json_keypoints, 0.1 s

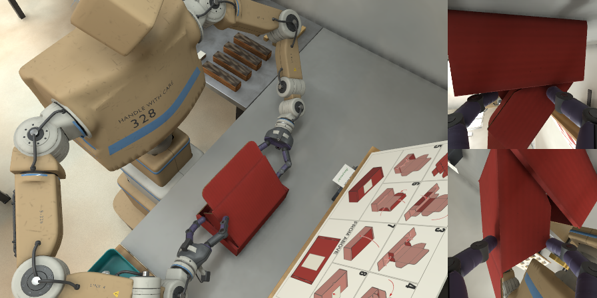R 386 -127 152, -22 90 -38, -73 -41 -55, 62, tips 0 -40 146, 0 38 147. L 400 114 92, 25 -96 -15, 97 25 -1, 61, tips 0 39 146, 0 -39 146. Base. Camera 584 -317 1070, -30 37 -88, 78 63 -1
{"right": {"points": [411.6, -234.8, 198.0, 415.5, -110.3, 174.5, 356.0, -143.7, 129.7], "thumb": [0.0, -39.9, 145.7], "index": [0.0, 38.3, 146.7]}, "left": {"points": [369.6, 229.3, 109.7, 438.8, 124.8, 91.5, 360.5, 104.2, 92.1], "thumb": [0.0, 39.0, 146.3], "index": [0.0, -38.5, 146.5]}, "base": [0.0, 0.0, 0.000]}

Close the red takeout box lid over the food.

{"right": {"points": [413.7, -234.7, 199.9, 414.5, -111.0, 173.9, 346.2, -142.1, 146.3], "thumb": [0.0, -38.1, 145.7], "index": [0.0, 38.3, 146.9]}, "left": {"points": [370.5, 225.2, 99.2, 442.1, 122.0, 82.0, 363.9, 99.8, 82.1], "thumb": [0.0, 38.7, 145.6], "index": [0.0, -38.9, 147.1]}}
